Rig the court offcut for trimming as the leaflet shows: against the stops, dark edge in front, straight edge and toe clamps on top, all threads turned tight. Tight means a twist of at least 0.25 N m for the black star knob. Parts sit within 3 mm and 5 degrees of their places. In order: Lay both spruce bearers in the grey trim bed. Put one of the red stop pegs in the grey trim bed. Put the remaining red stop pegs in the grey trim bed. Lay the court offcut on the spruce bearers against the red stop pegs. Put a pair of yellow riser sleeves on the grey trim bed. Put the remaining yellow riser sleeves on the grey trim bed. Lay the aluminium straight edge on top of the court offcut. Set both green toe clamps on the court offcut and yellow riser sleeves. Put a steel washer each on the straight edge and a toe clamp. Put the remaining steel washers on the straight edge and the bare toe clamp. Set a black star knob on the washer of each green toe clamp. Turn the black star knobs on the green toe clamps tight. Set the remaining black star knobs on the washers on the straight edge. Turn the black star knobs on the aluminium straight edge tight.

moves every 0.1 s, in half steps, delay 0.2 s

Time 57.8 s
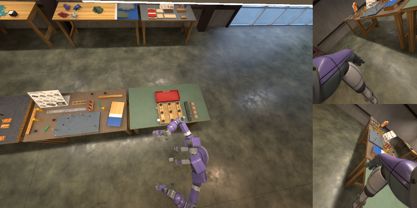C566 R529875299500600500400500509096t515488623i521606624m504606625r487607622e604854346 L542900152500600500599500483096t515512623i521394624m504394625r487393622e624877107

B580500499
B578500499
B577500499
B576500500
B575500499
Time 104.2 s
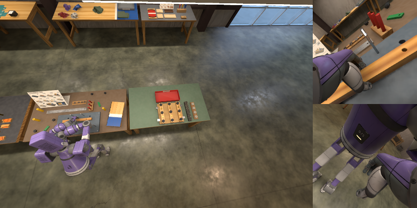C566 R232918266483599498521501402053t515513625i521580626m504581625r488581621e290886329 L222937356497600499515500401032t515479624i522433625m504432625r487432622e164901292

L499474499
L497482500
hold
hold
hold
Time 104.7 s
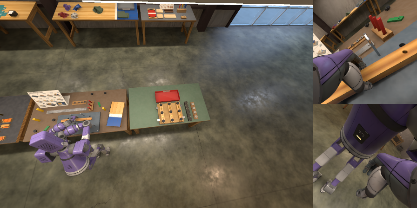C566 R232918266483599498521501402053t515513625i521580626m504581625r488581621e290886329 L222933356497600499515500401032t516479624i522433625m504432625r487432621e164900293

L493500501503502486500
L490504502505504472500
L493506499504504476500
hold
Lt501463487
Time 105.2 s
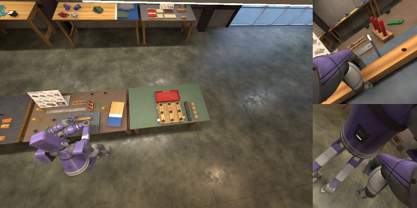C566 R232918266483599498521501402053t515513625i521580626m504581625r488581621e290886329 L221933357507600501514500401032t516479624i522432625m504432625r487432622e160900289

hold
L500500500
L500504500
L501508501
L503510500
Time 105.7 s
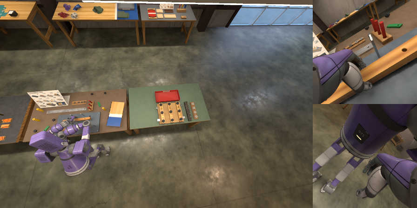C566 R232918266483599498521501402053t515513625i521580626m504581625r488581621e290886329 L221933357511599502513500401032t515479624i522433625m504432625r487432622e159901287

L503510500
L500510500
L501510501
L501510501
L503510500
